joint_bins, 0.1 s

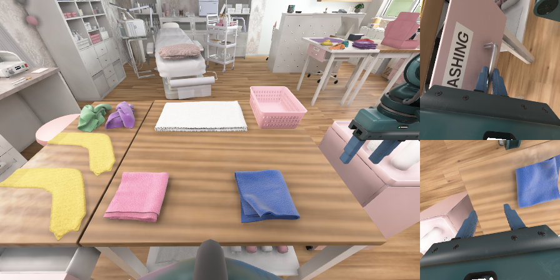R joints 78 73 -60 112 -87 109 -141, 392 -359 990, 0 0 -100, 1 100 0, 60. L joints 131 146 -139 72 124 -73 -2, 165 526 681, 70 -49 -52, -61 -1 -80, 12. Torso joints 341. Base. Head 0 40. Camera 115 0 1278, 76 0 -64, 0 -100 0

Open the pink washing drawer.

128 128 128 128 128 128 128 139 125 130 130 128 128 126 125 0 128 128 128 128 128 128
